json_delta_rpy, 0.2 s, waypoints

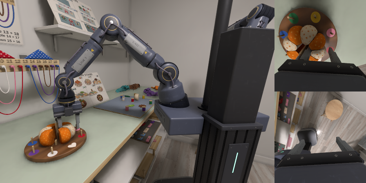R 408 -367 372, 0 0 -100, 0 -100 0, 110. L -8 669 67, 0 1 -100, 47 -88 0, 58. Base. Camera -574 421 378, 97 -12 -23, -11 -99 3

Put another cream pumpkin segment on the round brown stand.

{"right": {"position": {"x": -0.3, "y": 0.4, "z": 0.3}, "rotation": {"roll": 0.0, "pitch": -0.1, "yaw": 0.0}}, "left": {"position": {"x": -1.2, "y": 1.6, "z": 0.3}, "rotation": {"roll": 0.1, "pitch": 0.1, "yaw": 0.1}, "grip": 0.58}, "base": {"forward": 0.0, "left": 0.1, "turn_left": 0.0}}
